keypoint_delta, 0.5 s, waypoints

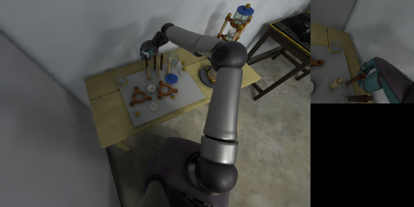R -54 605 626, -4 100 2, -93 -5 36, 9, tips 14 35 124, 24 61 126, 6 56 124, -10 40 60, -21 39 54. Camera 749, 0 89 45, 100 0 0

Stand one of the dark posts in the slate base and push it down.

R501384500492500503509501497t501510497i499493498m500498499r500501497l500501498
